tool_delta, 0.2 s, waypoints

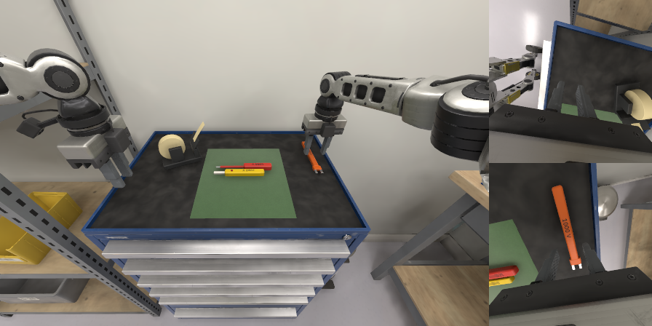R 234 356 487, -1 100 -1, 100 1 4, 46. L -270 280 285, 0 100 0, 0 0 100, 24. Base. Head 0 40. Camera 402, 0 64 76, 100 0 0

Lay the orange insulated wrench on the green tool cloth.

R500500500500500500500 L500500500500500500500 B500500500
